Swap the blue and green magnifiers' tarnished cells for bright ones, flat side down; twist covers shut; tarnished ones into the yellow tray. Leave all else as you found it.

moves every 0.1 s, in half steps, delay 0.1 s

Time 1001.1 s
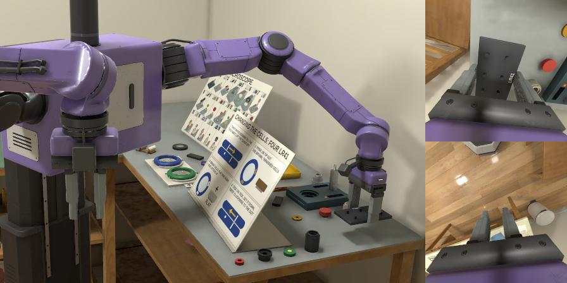C518 R458598471500600500599500515028e375544481 L607668628500600501460499592075e546568664

hold
hold
hold
hold
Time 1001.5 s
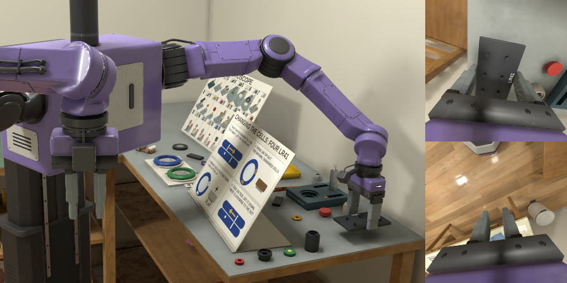C518 R458598471500600500599500515028e375544481 L607669628500600500460500592075e546569664

hold
L498514501500502500500
L497528503
L497538505
L498538507
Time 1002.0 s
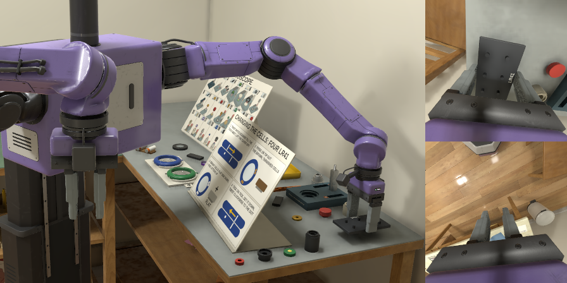C518 R458598471500600500599500515028e375544481 L606673628500600500461500592075e546571662

L499532504
L499524502
L500516500
L498512501
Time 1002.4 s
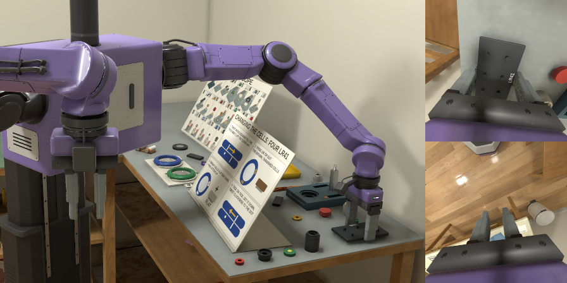C518 R458598471500600500599500515028e375544481 L606678629500600500461500592075e547573661

L500508500
hold
L501502502500500500500
hold
hold
